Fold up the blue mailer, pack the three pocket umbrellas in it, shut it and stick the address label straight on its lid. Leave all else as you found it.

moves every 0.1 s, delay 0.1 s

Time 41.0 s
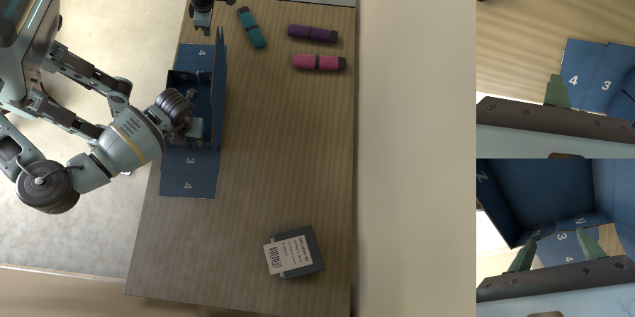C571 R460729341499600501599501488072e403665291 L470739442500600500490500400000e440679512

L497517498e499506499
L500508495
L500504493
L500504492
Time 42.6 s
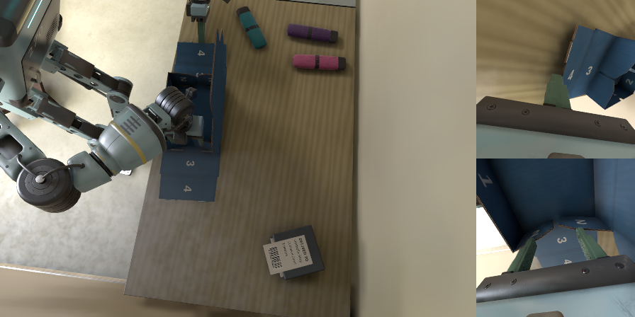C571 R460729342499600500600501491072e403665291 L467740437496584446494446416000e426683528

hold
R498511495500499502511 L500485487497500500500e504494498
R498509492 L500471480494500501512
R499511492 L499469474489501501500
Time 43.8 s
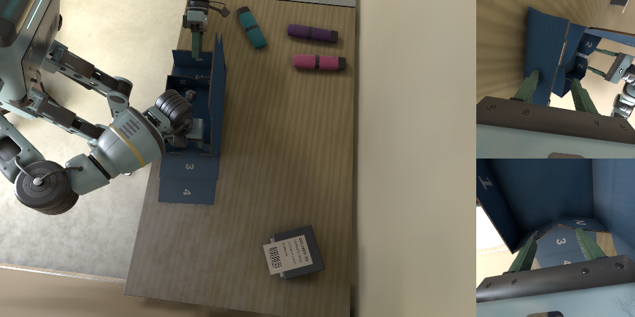C571 R461729340499600500600501491070e402665290 L465727410494555417496416445071e430691519

L499499467501501500496
L499498471506501500500
L499499477512500499490
L501504483515497496500
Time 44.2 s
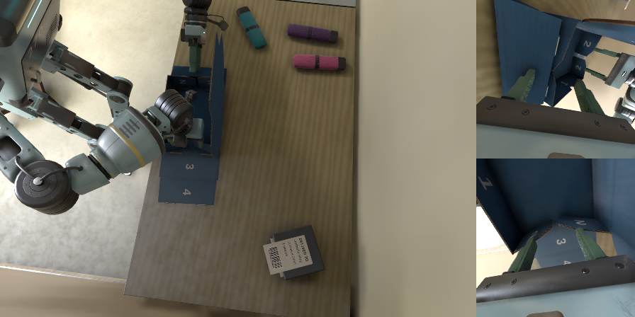C571 R461729340500600500600500491070e402665291 L464727398494560420496420440064e437690509

L502507488516494494494
L503506494516493492500
L504504497516493491495
L505504498516494490500e512489482
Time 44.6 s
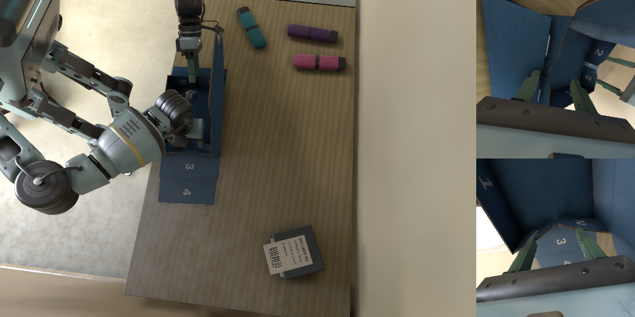C571 R461729340499600500600501491070e402665291 L464730394506577437494437422050e443686501

L505504499515494490496e512489480
L505504500515495490500
L504504500516496490497
L504505500516496489500
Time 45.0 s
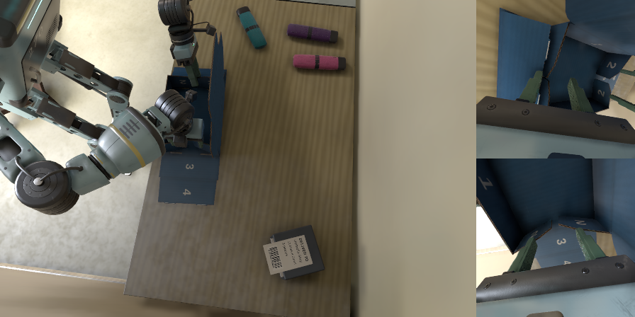C571 R461729340499600500600501491070e402665291 L466731394523587457493458410043e448681491

L503508500516496489497
L503510500516497489500
L503512500516498490497
L504513502517499490500e504495470
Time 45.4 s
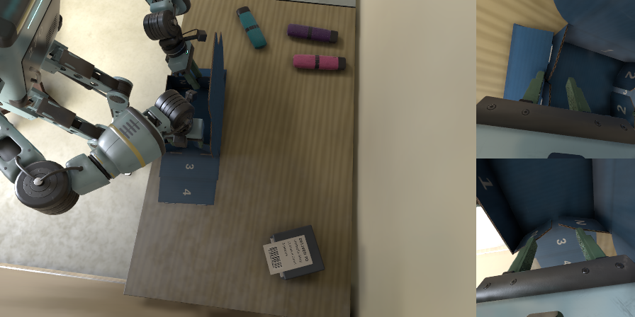C571 R461729340499600500600501491070e402665291 L467734394540590480493482402037e450680479

L504515503516500490490
L503515504513500494500
L502514503510500498473
L502515504504500500500
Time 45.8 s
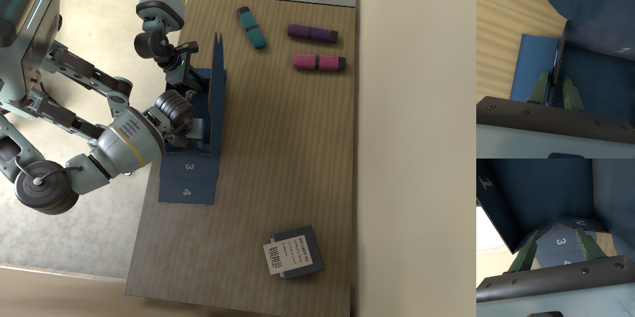C571 R461729340499600500600501491070e402665291 L467738396550586500493504400020e450679469

L502513501498500501500
R498515499 L502515501495500503500
L502514502493500503500
hold
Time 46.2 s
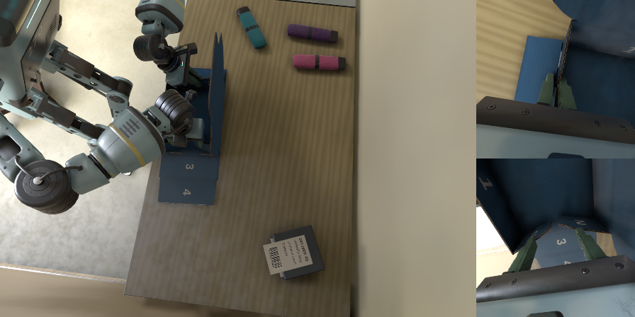C571 R461729340500600500600500491070e402665291 L468738397551586500493504400009e450680471

hold
hold
hold
hold
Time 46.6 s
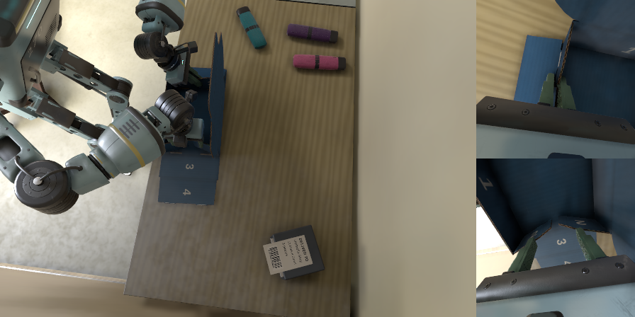C571 R461729340500600501600501491070e402665291 L468738397551586499492503400004e450680472

L502518502
L502522501
L502526501
L502530501
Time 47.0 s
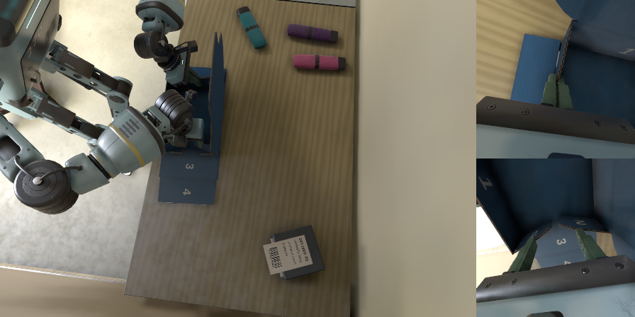C571 R461729340500600500600500491070e402665291 L468738396551586497494500400002e450680472

L502532501
R503503499500500501500 L503502499500500501500
hold
R503503498500500500500
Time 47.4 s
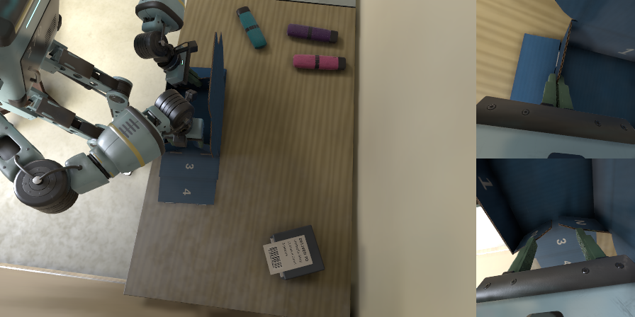C571 R461729340499600500600501491070e402665291 L468738396551586497494500400002e450681472

hold
hold
hold
R497505495500499502500 L500502500500500501522
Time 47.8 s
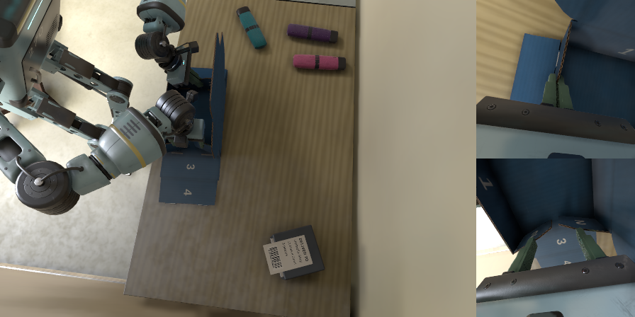C571 R461729340500600501600500491070e402665291 L468738396551586497494500400002e450681472

R494507492500498503500 L498499500
R495512493 L489484501
R497516496499499501500 L480467502e504484500
R498516497 L478462503e505481500
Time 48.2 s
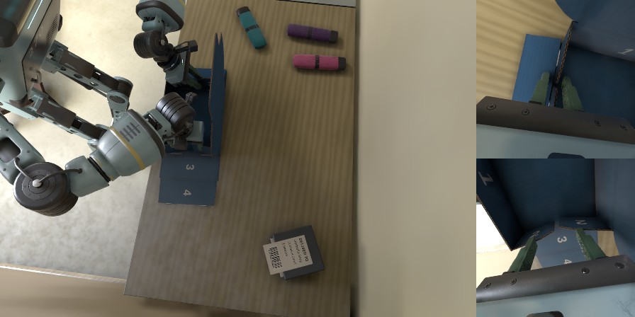C571 R460729338498600501600502492070e401665290 L465734396551586497494500400024e451678472

L482467504500500502540e504484501
L492479509501500508540
L502489514502500515532
L508497517502500518500
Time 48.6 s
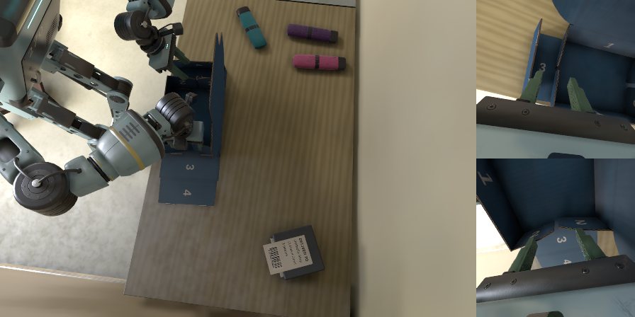C571 R460729338498600501600502492069e401665290 L459721400544590497493500400060e452673476

L509500518501500518500
L510501518501500518500
L511501519501501518500
L511502519501501518500
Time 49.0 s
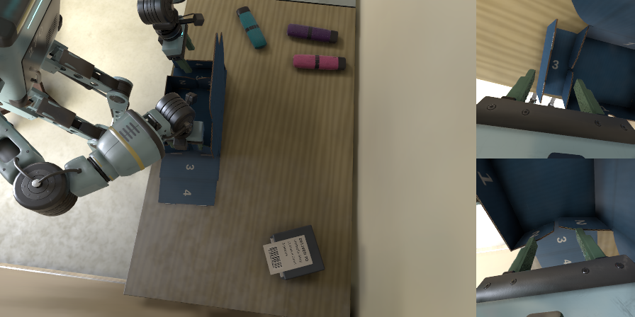C571 R460729338498600501600502492069e401665290 L463720408519598499493500400070e451673485

L510502517502500517500
L506501510501500510500e499497505
hold
hold
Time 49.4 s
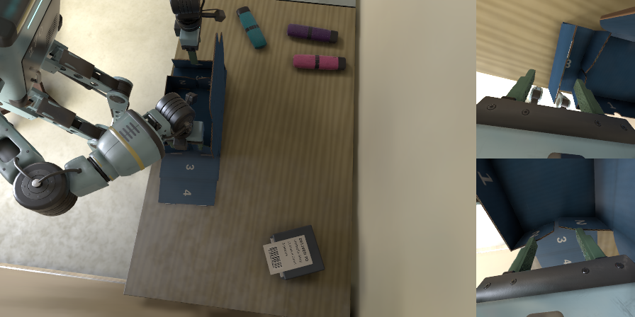C571 R460729338498600501600502492069e401665290 L466721414500600500492500400070e451672488

L501501499
L501503499501500501486
L501514497
L500526495500499500500
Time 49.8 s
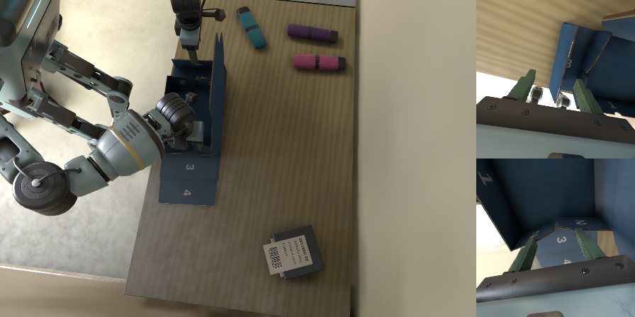C571 R460729338498600501600502492069e401665290 L466721414499600500492500400056e450673487

L499532495
L500530495500500500474
L500520499
L501509503500500500460
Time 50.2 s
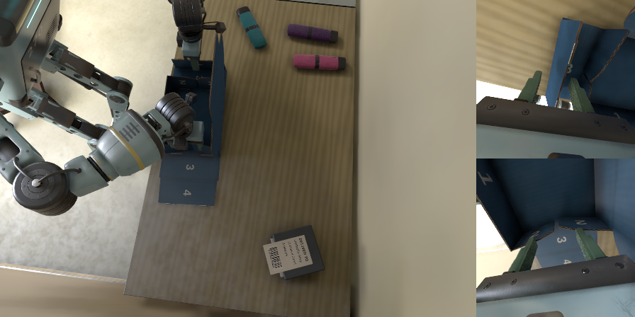C571 R460729338498600501600502492069e401665290 L465734412499600500492500400035e449679486

L502502506500500499470
L501501505500500500500
L501501501
L500499499
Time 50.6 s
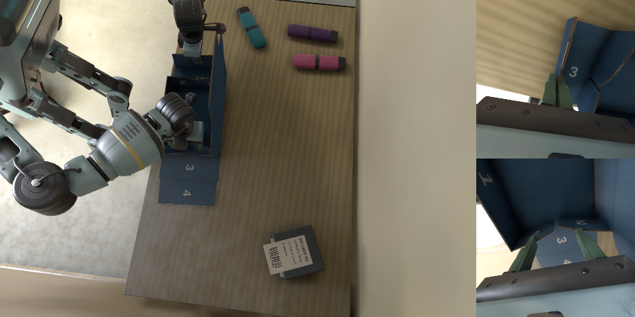C571 R460729338498600501600502492069e401665290 L465735415500600500493500400002e449679488

L500489497
L500478494e505487495
L500472488e506485491
R497516498 L500472481e506486485
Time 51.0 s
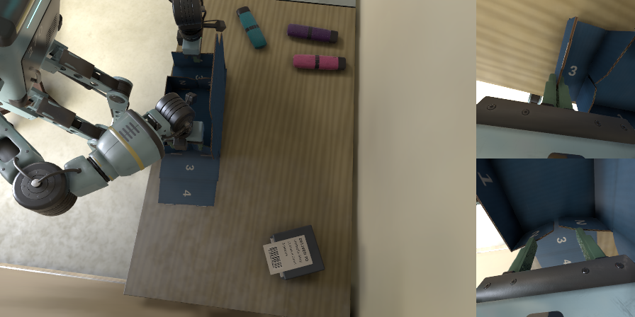C571 R460729338499600501600501492070e401665290 L465729414500600501493501400002e450675486

L499474474
L499479470
L498485468
L498491468499501500528
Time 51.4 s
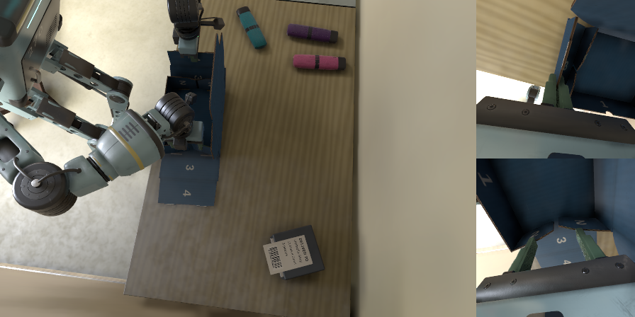C571 R460729338499600501600501492069e401665290 L465719404500600502493502400002e452671476

L499497478
hold
hold
L501498500499500501540
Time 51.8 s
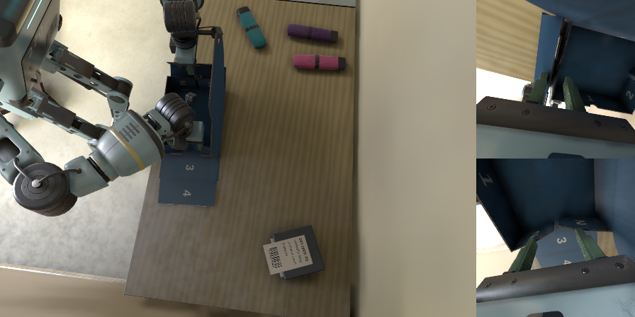C571 R460729338498600501600502492069e401665290 L464717397500600501492501400030e452670471

L501488503
L502478508500500500540
L503474513500500500540
L502477515500500500527e501486515
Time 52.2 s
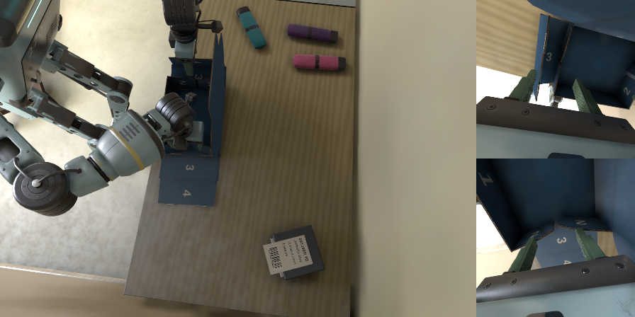C571 R460729338498600501600502492069e401665290 L464710400500600500492500400080e453667474

L502486510
hold
hold
hold
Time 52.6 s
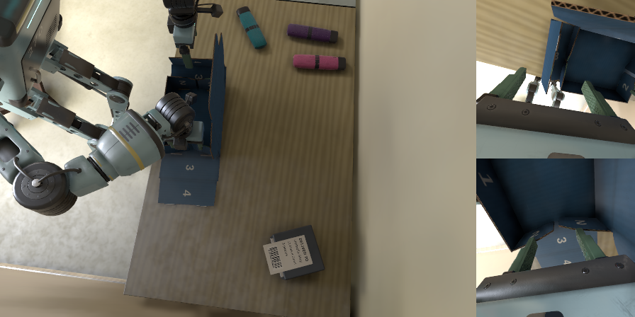C571 R460729338498600501600502492069e401665290 L464705403500600500492500400100e453664477

hold
hold
L502506509492500501470
L504511519484500502500
L505514525481500502500
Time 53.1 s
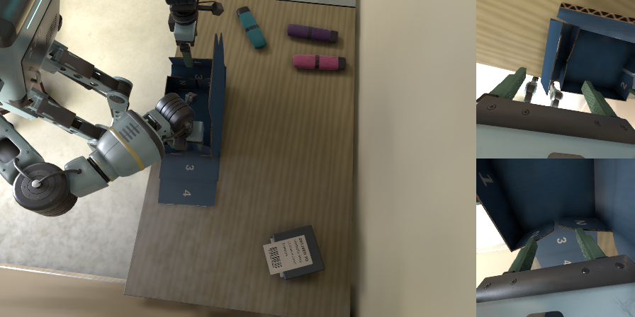C571 R460729338498600501600502492069e401665290 L465707408499599489493489401085e451668486

L504514523481500501500
L504514522481500501500
L504514521482500502500
L504517516482500502500
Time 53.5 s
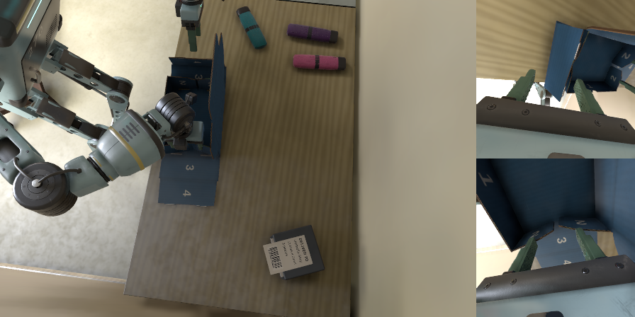C571 R460729338498600501600502492069e401665290 L466713418497592462493461408070e442677508

L503519510481499502500
L501522504481499502500
L501523500481500501497e478517520
L501524497481500501497e479517516
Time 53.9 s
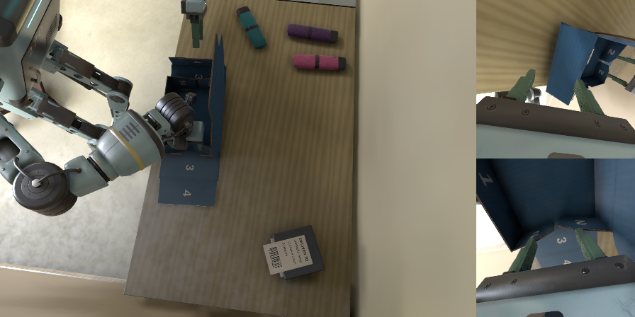C571 R460729338498600501600502492069e401665290 L467722420495578437494437423067e432685520

L500524495481500502500
L499522484482500502500
L499519472483500501500
L498510468489500501500
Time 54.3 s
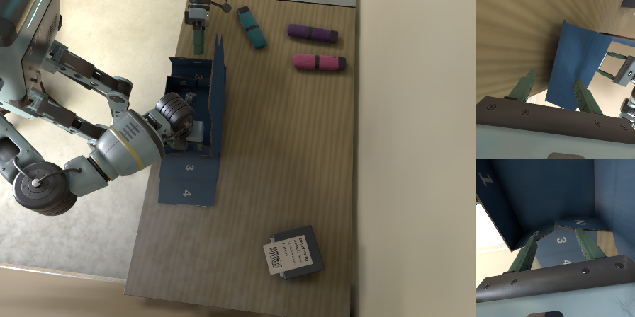C571 R460729338498600501600502492069e401665290 L466731414493557418496418443067e426696520

L499502471496500500496
L499497473
L499496474501500500500
L499496474505500500500
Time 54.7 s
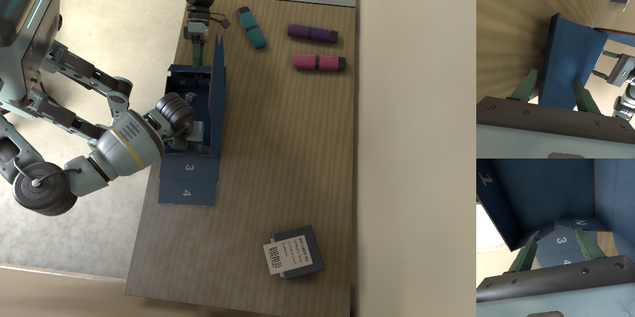C571 R460729338498600501600502492069e401665290 L466730402493555416496416446063e429699513

L499496474508500500503e520491479
L499497476510500499500
L500499481511499499495
L500502486512497497500
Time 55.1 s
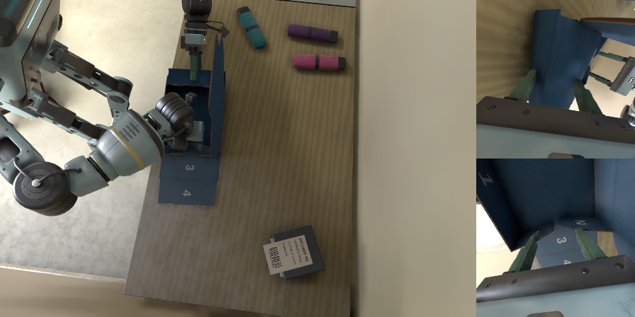C571 R460729338498600501600502492070e401665290 L465729393495566425496425434061e437695504

L502503491512495494494
L503503495513494492500
L504503497514494491495
L504503497515494490500
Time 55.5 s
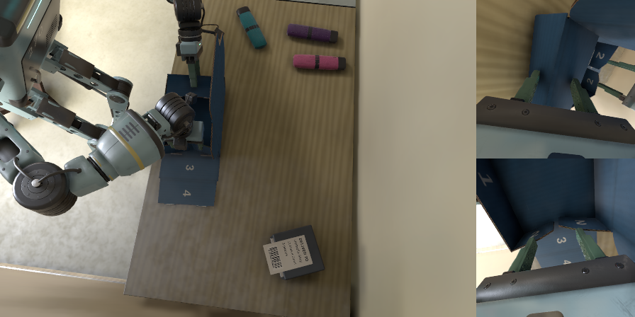C571 R460729338499600501600501492070e401665290 L465730392508579440494440420050e442691498

L504503497515494490495
L504504498515495490500
L504504498515495489497
L505506499516496489500
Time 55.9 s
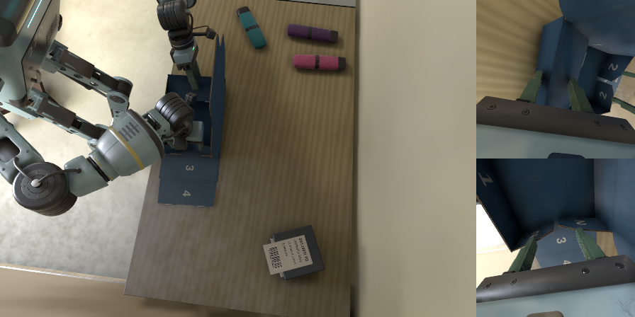C571 R460729338499600501600501492070e401665290 L467731391525588461493461408043e446688488

L504509499516497489497e508492473
L504512499516498489500
L504513500516498490496
L504514502517498490500
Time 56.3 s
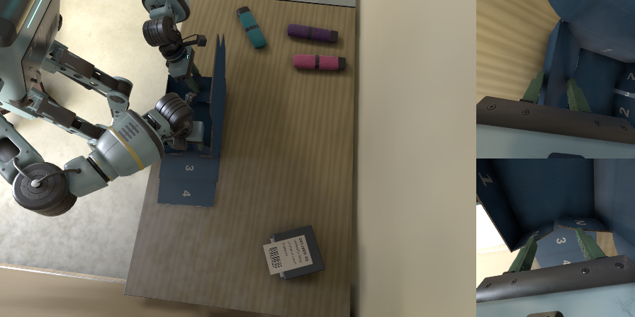C571 R461729338499600501600501492070e401665290 L468734391541590483492485401037e448685476

L504516503516499490490
L503516504514500493500
L502515502510500498490
L501513503504500501472
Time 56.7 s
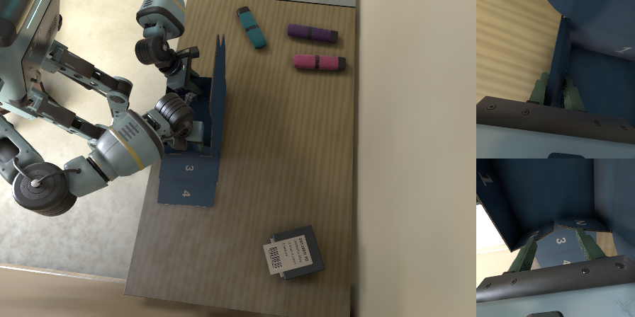C571 R461729338499600500600501492070e401665290 L469738392551586498492503400024e448685468

L501514505502500501500
R502502498500500500500 L502502497502500500500
L501501495
hold
